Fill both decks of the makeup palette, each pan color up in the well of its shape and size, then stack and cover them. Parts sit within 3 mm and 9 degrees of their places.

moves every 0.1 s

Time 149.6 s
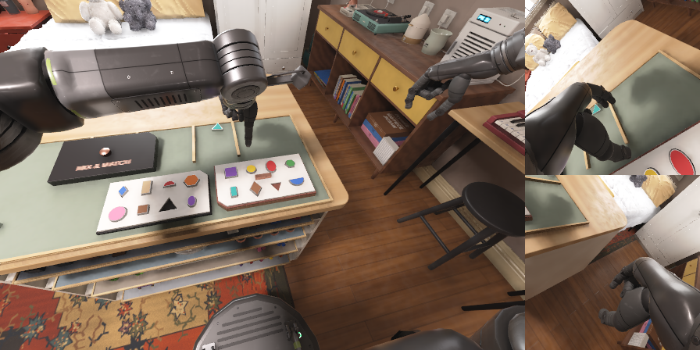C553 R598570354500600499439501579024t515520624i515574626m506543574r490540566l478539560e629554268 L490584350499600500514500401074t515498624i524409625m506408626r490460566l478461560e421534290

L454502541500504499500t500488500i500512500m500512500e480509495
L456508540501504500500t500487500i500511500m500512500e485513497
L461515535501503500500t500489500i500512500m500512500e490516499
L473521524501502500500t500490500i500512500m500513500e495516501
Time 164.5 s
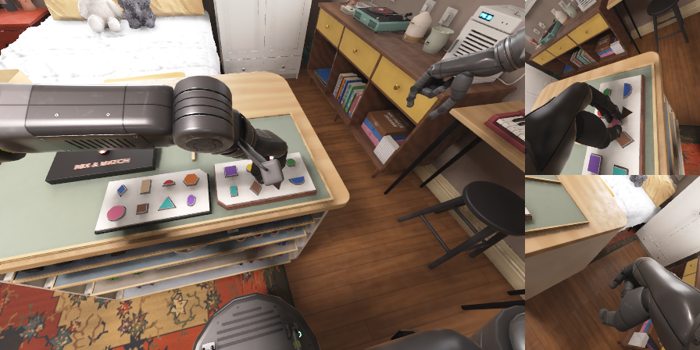C553 R599569353500600499439501579024t515520624i515574626m506543574r490540566l478539560e629554268 L507588314500600499426499433007t515464624i524444626m506440625r490458556l478458551e408538285

L526508504501501499500
L512509501
L503504500
L499500499500501500500
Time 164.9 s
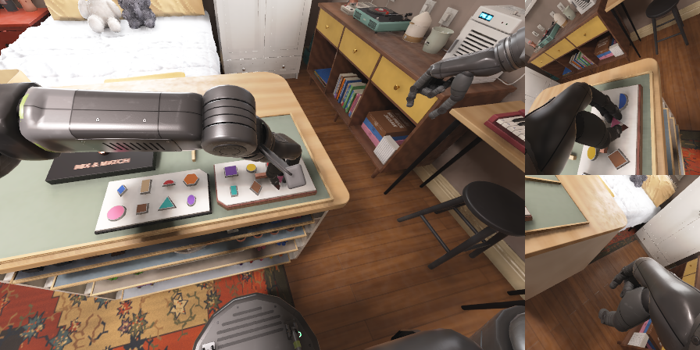C553 R599569353500600499439501579024t515520624i515574626m506543574r490540566l478539560e629554268 L512591315500600500426500433007t515464624i524444626m506440625r490458556l478458551e415539289

hold
L499499499500500500500
hold
hold
L499499499
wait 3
Lt502493498m500504499r500499500
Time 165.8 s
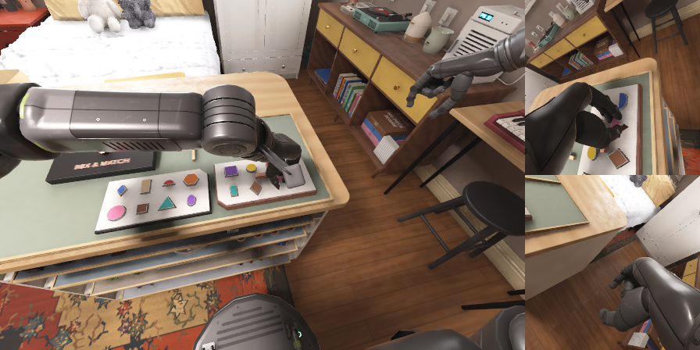C553 R599569353500600499439501579024t515520624i515574626m506543574r490540566l478539560e629554268 L512591315500600500425500433007t515464624i524444626m506440625r490458556l478458551e415539289

L498499498
hold
L499499499
hold
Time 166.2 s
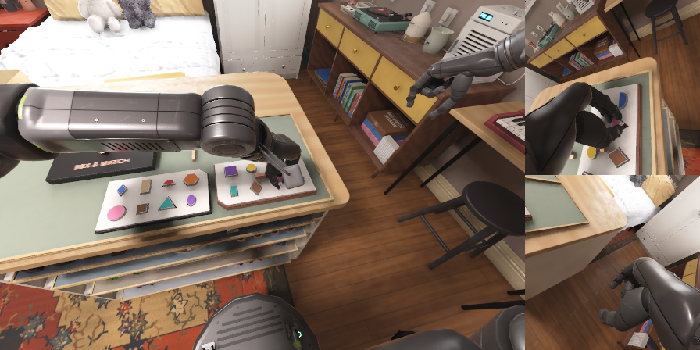C553 R599569353500600499439501579024t515520624i515574626m506543574r490540566l478539560e629554268 L512591315500600500425500433007t515464624i524444626m506441625r490457556l478458551e414539288

L499502499501499500500
L498505498501498500500
L497506499
L498504499
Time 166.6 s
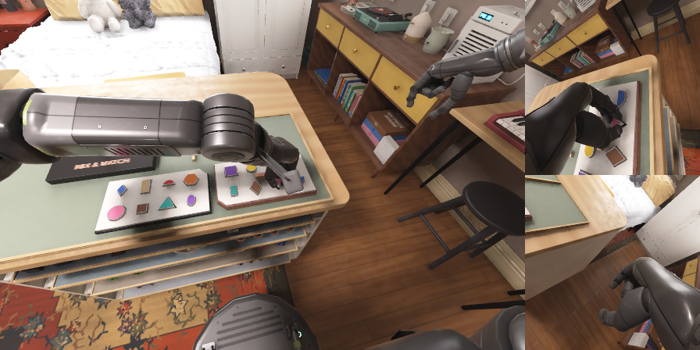C553 R599569353500600499439501579024t515520624i515574626m506543574r490540566l478539560e629554268 L511594315500600500427500432007t515464624i524444626m506441625r490457556l478458551e414540289

hold
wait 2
Rt500499500i500502500m500500501
Rt500492501i501510501m499501512
Rt500481501i504518501m498514534
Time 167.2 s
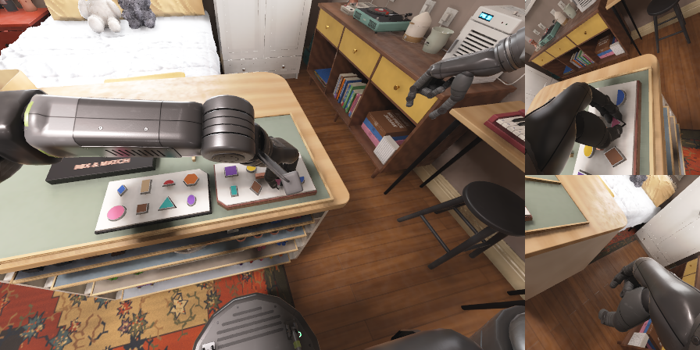C553 R599569353500600499439501579028t515518625i516578626m506543577r490540566l478539560e629554268 L511594315500600500427500432007t515464624i524444626m506441625r490457556l478458551e414541289

Rt500474500i505525499m499544547
Rt500477498i506521498m501557536
Ri505512498m502545515
Ri503504499m501524501
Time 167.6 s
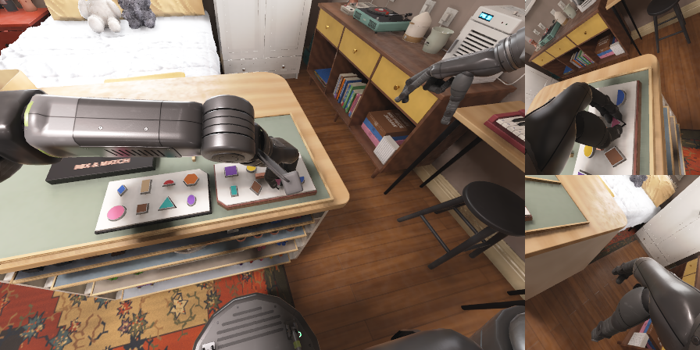C553 R599569353500600499439501579096t515490624i522605625m506597626r490540566l478539560e629554268 L511594315500600500427500432007t515464624i524444626m506441625r490457556l478458551e414541289

hold
hold
R492498496500494500500t500506501i500498501m500498500 L499500499t501494499i499504499m500503499
R483498493500487500500t500512501i500493501m500492500 Lt500498500i500501500m500501500
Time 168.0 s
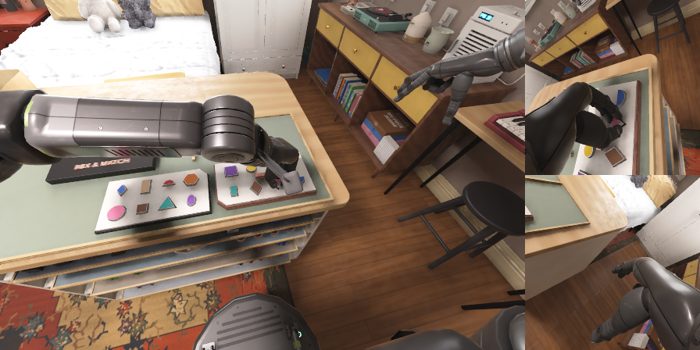C553 R598569353500600499437501577096t515490624i524605624m506606625r490540566l478539560e629554269 L511594315500600501427500432007t515465624i524444626m506441625r490457556l478458551e414541289

R474499490500480500500t500515501i500489501m500488500 L499500499t500500499i500499500m500499500
R467499488500474500500t500512500i500488500m500488500 Lt500501500m500499500
R460499486500468500500t500511500i500489500m500488500 Lt500502500i500498500m500498500
R455498484500464500500t500513500i500489500m500488500 L499497499t500502500i500498500m500497500
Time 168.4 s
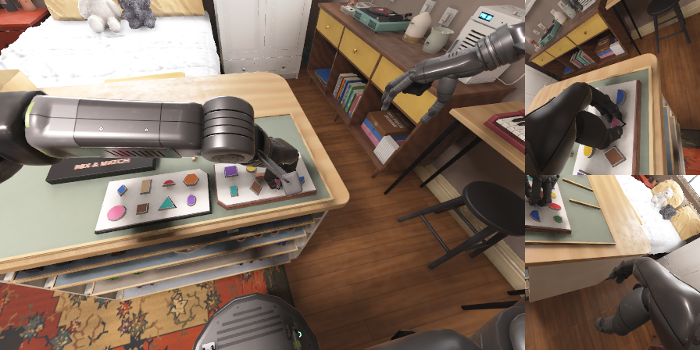C553 R585569348500600500413501550068t515507624i523590625m506590625r490540566l478539560e626557275 L511594315500600500427500432010t515466624i524442626m506439625r490457556l478458551e414541289

R454498483500463500500t500515500i500489500m500488500 L499488499t500504500i500496500m500496500
R453498483500463501500t500512500i500489500m500488500 L497477499501499499500t500503500i500496500
R453498483500463501500t500509500i500488500m500488500e475506533 L488467498501498499500i500495500m500499500r500502503l501502503
R454499483499463500500t500508500i500488500m500488500e472505533 L476461496500497500500r500503504l501503504
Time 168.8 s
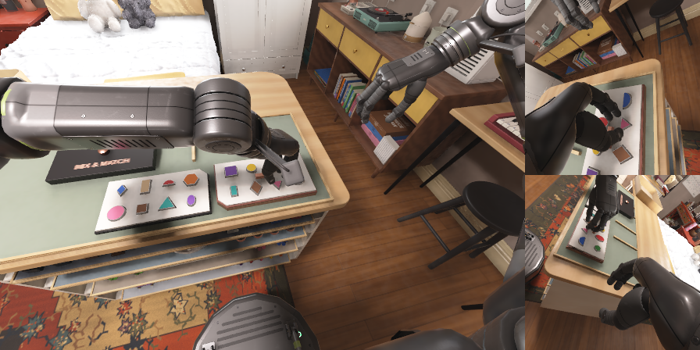C553 R565569342500600500400500498038t515522625i523576626m506575625r490540566l478539560e617560287 L509586315501600501428501431018t515470624i524438626m506435626r490458557l478458552e412537287

R453499483500462500500t500500499i500499500m500499500e470499533 L461460494500496500500r500500505l500501503
R453499483500463500500t500506499i500497499m500497499r500501499l501500499e471492529 L449466494500494500500r500500503l500501502
R452498483500462500500t500502500i500495500m500496500r500500501l501500500e471485527 L441473493499493500500l500500502
R453499483500462500500t500502500i500496500m500497500r500501500e469481526 L437481493499492500500r500500502
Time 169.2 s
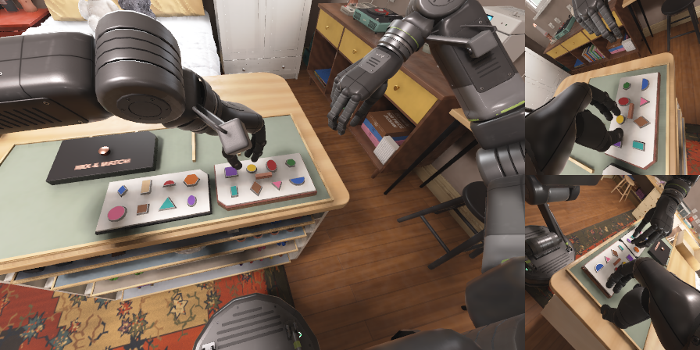C553 R546569335500600500416501445026t515528624i524569625m506568625r490540565l479539559e605558300 L490572313501600501434501425019t515470624i524436626m506436625r490459562l478460556e396531276

R454500483499463500500t500506499i500495499m500496499r500500498l500500498e466480525 L436490493500492500500i499500500r500500503l500500502
R455500483499464500500t500499500i500499500m500499500r500500501l500499500e462478524 L436495493500493501500r500500502
R454502483500463500500t500503500i500498500m500498500r500500499l500500499e457477523 L434498492499493501500r500500502l501500502
R454506483500463501500t500498501i500500501m500500501r500500501l500500501e456476519 L435499492499492500500
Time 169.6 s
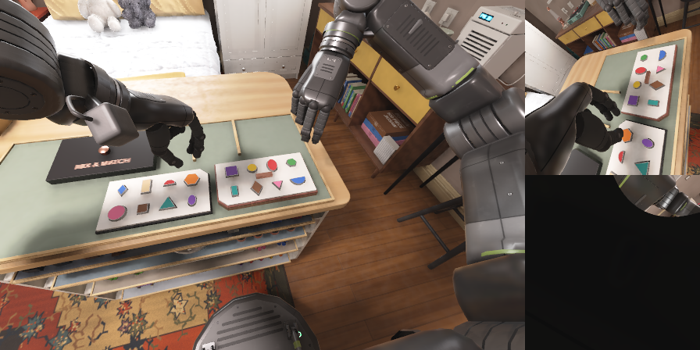C553 R527570329501600500457500410021t515529624i524565625m506566625r490540565l479539559e590548310 L463569310500600501442501418019t515470624i523436626m506436625r490459564l478461558e378535257

R454512483500463501500e452477517 L435499493500492500500
R455519484500464500500r500500501l500500501e450480514 L435499493500492501500r500501501l500500501
R461527486500469500500e454484510 L435500493499492501500
R470532489500475501500e464491506 L436499493499492500500
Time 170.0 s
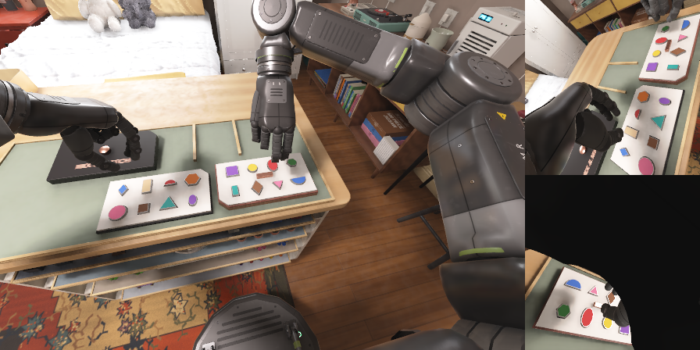C553 R509578323501600500507500400022t515529625i524565626m506566626r490540566l479539559e571540316 L436570308500600501452501412019t515470624i523436626m506436625r490460566l479460559e367541236

R483530493500485501500 L437499493500492500500
R494525497500493501500 L437499493500492501500
R500514499 L438498494500492501500
L437498494500492501500
